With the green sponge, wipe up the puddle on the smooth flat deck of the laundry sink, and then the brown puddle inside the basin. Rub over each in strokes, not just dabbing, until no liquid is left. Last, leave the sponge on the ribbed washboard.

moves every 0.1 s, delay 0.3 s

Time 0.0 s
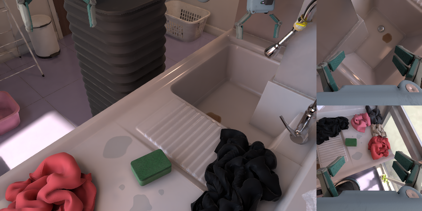C543 R447565380516577438411484457120e379514420 L590617461503591458400503500120e548593519

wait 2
R501500499501502497500
R503500497502505494500
R504500495502509490500
R506500494503513485500
R508501492505516481500
R509501490507520477500
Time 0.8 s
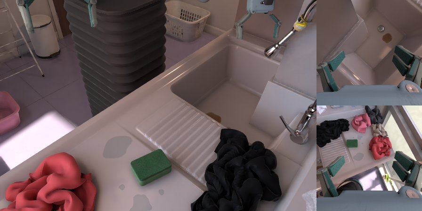C543 R448565379518577439407492463120e379515419 L590617461503591458400503500120e548592519

R510501488508523474500
R511502486510527470500
R512503484513530467500
R512503483515532464500
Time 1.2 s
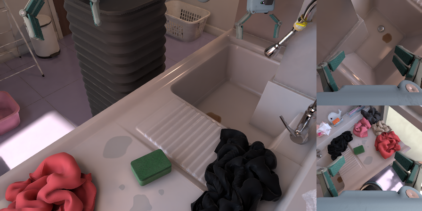C543 R452566375525576440404525491120e378522417 L590617461503591458400503500120e548592519

R512505482517535462500
R513507480520538460500e502531493
R512509479523539459500e505526493
R512510479525541458500e505533494
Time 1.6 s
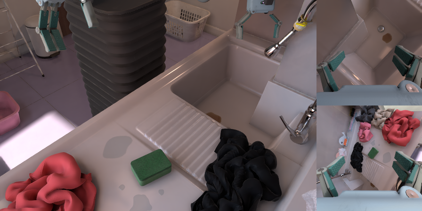C543 R457567367536573442436565541120e378535412 L590617461503591458400503500120e548593519

R512513479528542457500e507539494
R511516479530542457500
R511520479533544456500
R511522481534544457500
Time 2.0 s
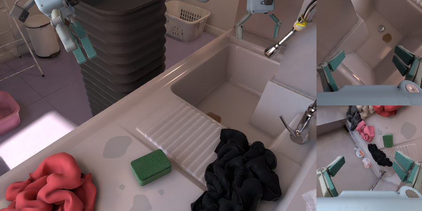C543 R462572359546569444514556581120e380548410 L590617461503591458400503500120e548592519

R512526482536544457500
R512528484537542459500
R512531487538542460500
R513534490539542462500
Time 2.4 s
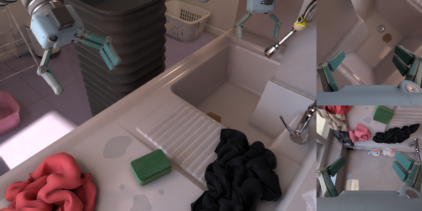C543 R466581350554565446578485561120e386564409 L590617461503591458400503500120e548592519

R513535492538540464500
R514536495538538466500
R515536498537536469500
R516535501535534472500
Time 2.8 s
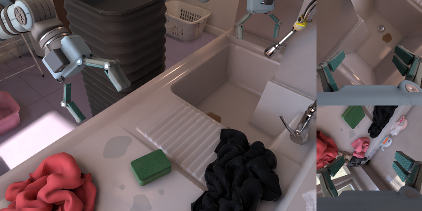C543 R472595345559563449566427486120e394579410 L590617461503591458400503500120e548592519

R516533504533532474500
R515532506531530476500
R515531507530527478500
R514528508527524481500
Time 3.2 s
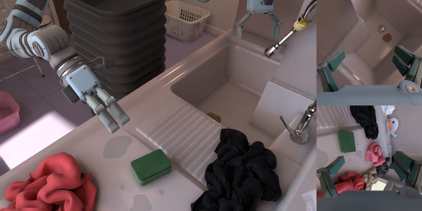C543 R478610345561563452511434426120e403590414 L590617461503591458400503500120e548592519

R514525508524522484500
R512522508521519487500
R511518508518515489500
R508514507514512491500
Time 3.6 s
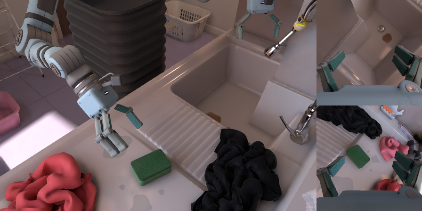C543 R485622348562564455465472411120e410597418 L590617461503591458400503500120e548592519

R506511505511509494500
R504507504507506496500
hold
hold
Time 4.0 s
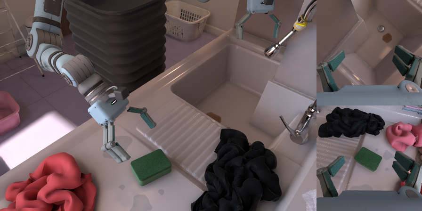C543 R488629350563565458447497415120e414600420 L590617461503591458400503500120e548592519

R500500500
hold
hold
R504507496500503500500
R508515492501506501500
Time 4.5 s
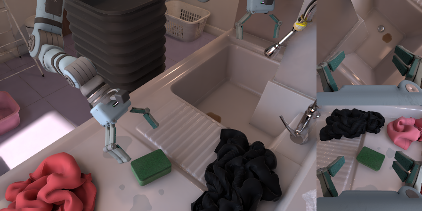C543 R489629351563565458445500417120e415600421 L590617461503591458400503500120e548592519

R511523490501508501500
R511526490501508501500
R508525493500506501500
R504520496
R501511499
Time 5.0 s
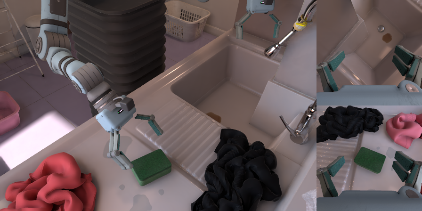C543 R492636347559566454439501421120e424602422 L590617461503591458400503500120e548593519

R500503500
hold
R500500500500501500460
R500500500500501500460
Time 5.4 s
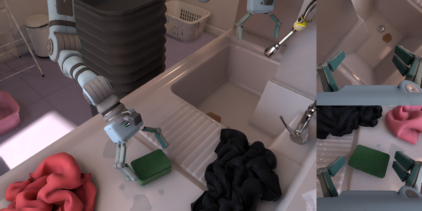C543 R494643346557567452436500423120e427603423 L590617461503591458400503500120e548592519

R500500500500500500460
R500500500500500500464
hold
hold
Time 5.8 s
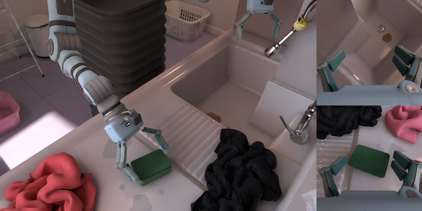C543 R494643346557567452435500424099e427603423 L590617461503591458400503500120e548592519

hold
hold
R503503493500500500493
R505504484
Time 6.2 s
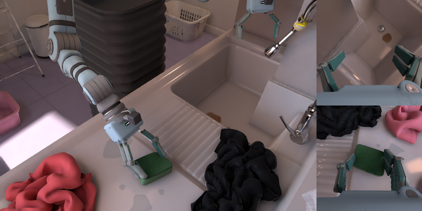C543 R494643346557567452435500424074e427603423 L590617461503591458400503500120e548592519

R509503476500502500500
R511503471499503500500
R505503473499505499500
R496502476499507499500
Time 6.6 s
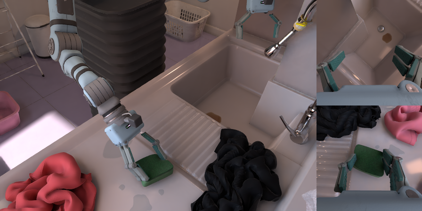C543 R495643342557566452435500424070e432599419 L590616462503591458400503500120e548592519

R486502476498510499500
R480501474498511500500
R480502477498510500500
R484502485499506500500
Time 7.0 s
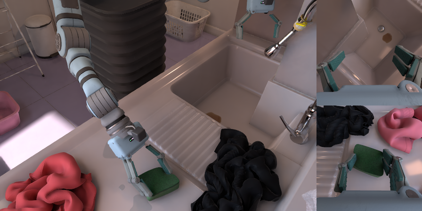C543 R497643332555565447430501429069e438593414 L590617462503591458400503500120e548592519

R488502497499501501500
R489502507500496502500 L500500500
R487503515501492502500
R485503521502489502500
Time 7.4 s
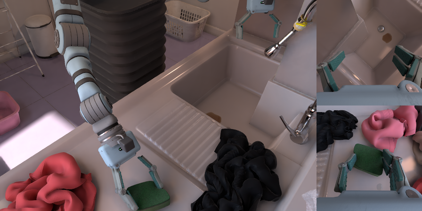C543 R490643324550563440423501437069e437591412 L590617462503591458400503500120e548592519

R484502524502487502500
R484502525502486501500
R484502526502486501500
R482502528502487501500
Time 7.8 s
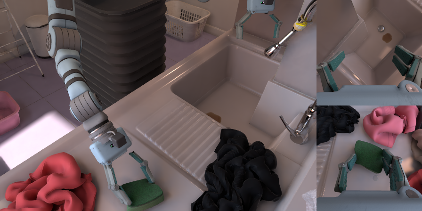C543 R485643331554565447431499428069e426596415 L590617462503591458400503500120e548592520

R479502531502487501500
R476502534501487500500
R475502535501487500500
R479502533502488500500
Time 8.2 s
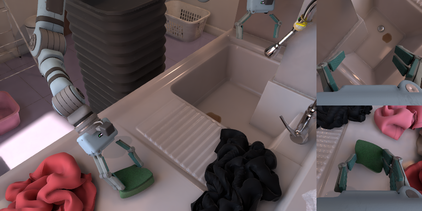C543 R477643341562566458444499417069e412598419 L590617462502591458400503500120e548592520

R488502530502489500500
R499502526501492500500
R513502527501493500500
R522501529501494500500
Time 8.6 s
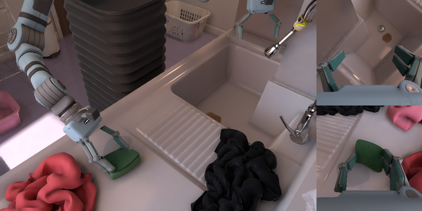C543 R468643355567567468458499409069e396596423 L590617462503591458400503500120e548592520

R525501529502494500500
R520501527502495500500
R507501524
R494501521501498500500 L500500499
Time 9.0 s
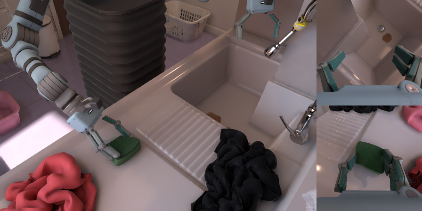C543 R474644365570567474466499406069e396599427 L590617461503591458400503500120e548592520

R485501512501499500500
R480501501501500500500
R476502487501502500500
R473502477501504500500
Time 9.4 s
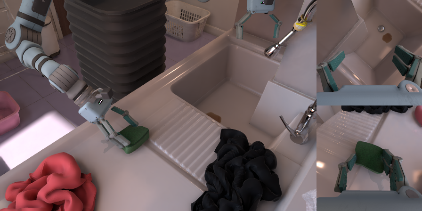C543 R475643374570567476469499405069e391598430 L590617461503591458400503500120e548592519

R475502475500504500500
R480502476500504500500
R491502481 L500500500
R503501487 L500500500
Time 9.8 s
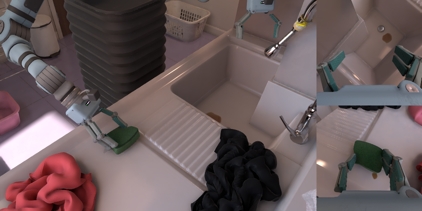C543 R466643368570567474465500406069e386592427 L590617462503591458400503500120e548592519

R513501499499499501500
R519502511500497501500
R525502522500495501500
R529501529500494501500
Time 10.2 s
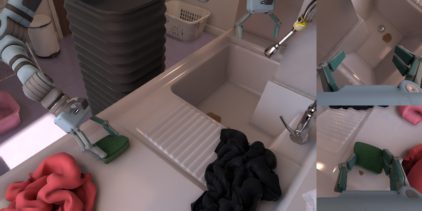C543 R463643362570566473463501407069e389593425 L590617462503591458400503500120e548592519

R530500530500493500500
R529498528501492500500 L500500500
R531491526501489500500
R534483525501486500500
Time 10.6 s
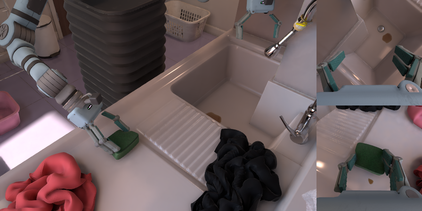C543 R473644370570567477469499405070e393598428 L590617461503591458400503500120e548592519

R538477525501484499500
R541474526501482499500
R541473527500482500500 L501500501
R538475524500483500500
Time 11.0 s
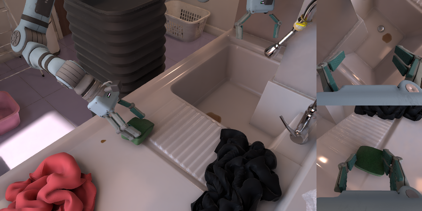C543 R486639381573567488485499401069e403603429 L590617461503591458400503500120e548593519

R529481519501486499500
R519487513501490499500
R509492506
R503497502
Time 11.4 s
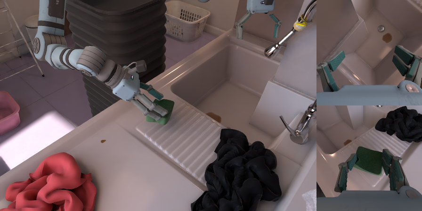C543 R503629391574567506509499400068e419606427 L590617462503591458400503500120e548592519

hold
hold
R491502496500501500500
R480505491500502500500
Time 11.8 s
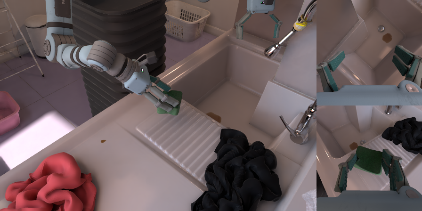C543 R506626394574567511515500401068e422606427 L590617461503591458400503500120e548592519

R467508484500503500500
R457511480500504500500
R453512478500505500500
R451513477500505500500
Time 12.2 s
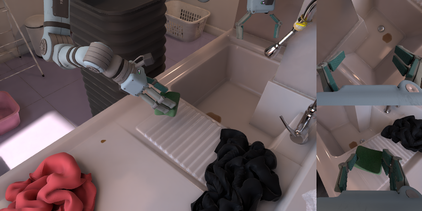C543 R501628391574567510513500401068e414604425 L591617462503591458400503500120e548592520

R451513477500506500500
R452513477500506500500
R453513478500505501500
R456513479500505501500
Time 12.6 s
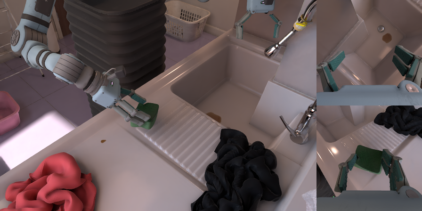C543 R481633382575566505506500400068e395595423 L590617461503591458400503500120e548592520

R463516481500505501500
R472518485500504501500
R486516492500503501500
R497512498
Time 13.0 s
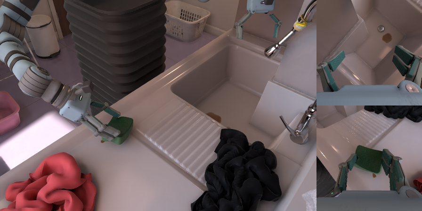C543 R462638372575567499498500400068e386587422 L590617461503591458400503500120e548592520

R511507505499498501500
R521504511499495501500
R531503515500493501500
R534502517500493500500
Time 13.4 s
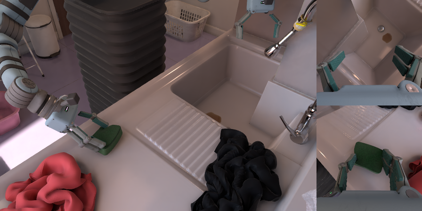C543 R457643370575566497495501400069e387589422 L590617462503591458400503500120e548592519

R531501516500494500500
R525501513500495500500
R514501507501497500500 L500500500
R506501503
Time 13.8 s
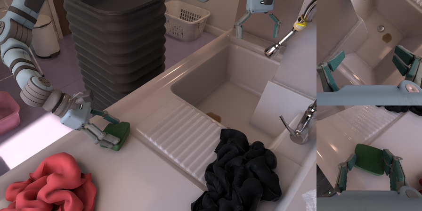C543 R469644376574567503504500400070e394595423 L590617461503591458400503500120e548592519

hold
hold
R507494507500498500500 L495492501496500500500
R513486512500497500500 L490484503491500501500
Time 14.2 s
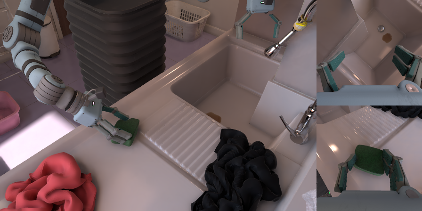C543 R473643378574567505507500400070e397596423 L590617462503591458400503500120e548593519

R523481517500495500500 L485477505487501501500
R532480522500492500500 L481473506485502502500
R540484525500491501500 L479471506485502502500
R546489527500490501500 L479470506484502502500
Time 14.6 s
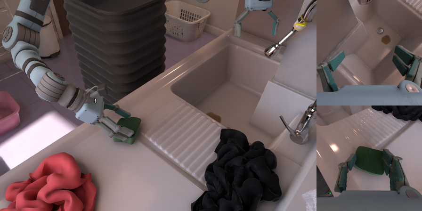C543 R476640380574567507510500401069e397597423 L587612462503587451400503500120e548595525

R549492527500489501500 L479470505484502502500
R549492527500489501500 L479471505484502503500
R547492527500489502500 L482476504487502503500
R547493528500490502500 L486481504490503502500
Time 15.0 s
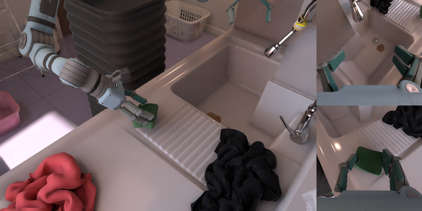C543 R493634391571568517523499403068e415604425 L578600465502574433400503500120e548598538

R547494529499490502500 L492489502494502502500
R546496530498490502500
R545498530498490503500 L499499499499501501500
R545500531498490503500 L500500499499501500500
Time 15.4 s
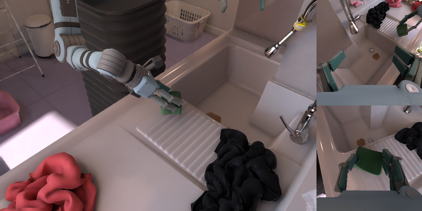C543 R513632402566570527538500407068e438606429 L572590466499563422400501502120e550597547

R544502532497490503500 L500500500
R543503534497490503500
R541504534497491504500
R540505533496491504500
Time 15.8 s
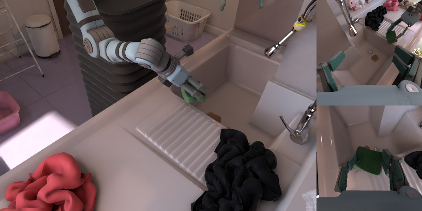C543 R533631415558573535552500414068e459602437 L571590466498562421400500502120e550597548

R540505531496491503500
R538505529497492502500
R529504522497494502500
R519502514497497501500
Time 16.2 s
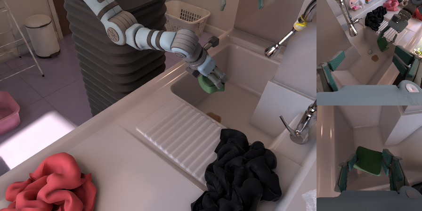C543 R550634430548578540564501423068e476591442 L571590466498562421400500502120e550597548

R509500506498499500500 L499499500
hold
hold
hold
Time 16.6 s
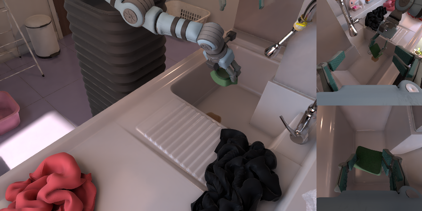C543 R561635439541581542571500429068e485579442 L572590466498562421400500503120e550597548

R500501499
hold
R500502500 L500501500
R500505500e500504499 L500505500e500506500
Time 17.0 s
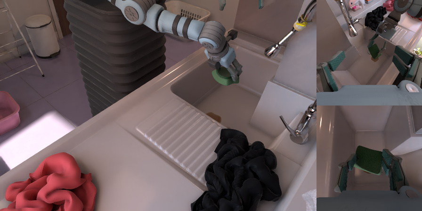C543 R561635438542581541570500429068e485579442 L571590466498562421400500503120e550597548

R500511500e500511500 L499511500e500512500
R500517499e500518500 L499517500e501518499
R500521499e500520499 L500521500e500522500
R500526500e501518498 L500526500e498524501
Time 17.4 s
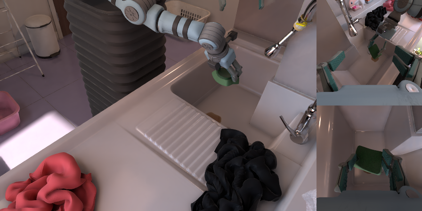C543 R562637438542581541570500429068e485581442 L571592466498562421400500503120e549599548

R500526500e501517498 L500526500e498523501
R500522500e501518499 L500522500e499522500
R500518499e500521500 L500519500e501520499
R500519500e500521500 L499519500e501520499
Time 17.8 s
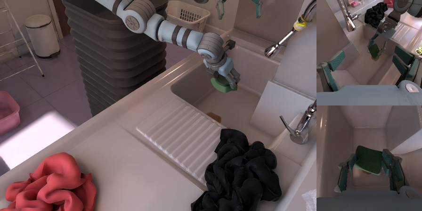C543 R561647439542581542570500429068e485588441 L571602466498562421400500503120e549609548

R500520500e500521500 L499519500e501520500
R500521500e500520500 L500521500e500521500
R500519500e500521500 L500520500e501520500
R500519500e500520500 L500520500e500520500
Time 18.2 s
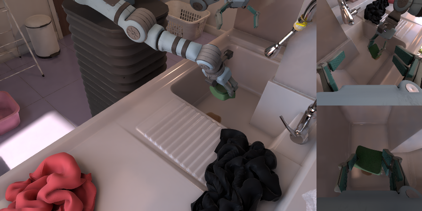C543 R562655438542581541570500429068e485597441 L571610466498562421400500503120e549617548

R499520500e500520500 L499519500e501520500
R500518500e500520500 L500518500e501519499
R500520500e500520500 L500520500e500520500
R500521500e500520500 L500521500e500521500
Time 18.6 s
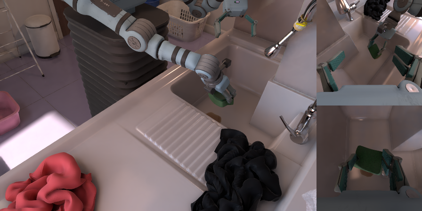C543 R562664438542581541570500429068e485605441 L571619466498562421400500503120e549626548

R500520500e500520500 L500520500e500521500
R500519500e500521500 L499519500e501520500
R499519500e500521500 L499519500e501520500
R499518500e500520500 L500518500e501519500
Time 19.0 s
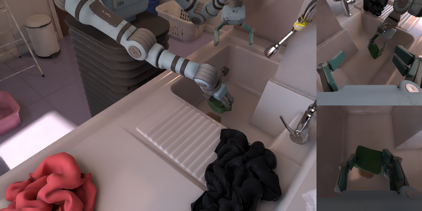C543 R562672438542581541570500429068e485614441 L571627466498562421400500503120e549634548

R500517500e500520500 L500517500e501518499
R500513500e499522502 L500513500e503517498
R500507500e500515502 L500507500e503510498
Re500505500
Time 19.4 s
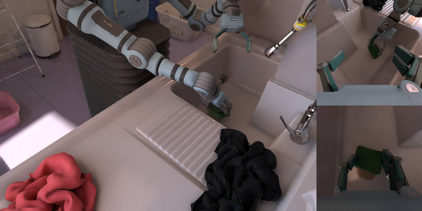C543 R561680438542581541570500429068e485623441 L571635466498562421400500503120e549642548

hold
hold
hold
hold
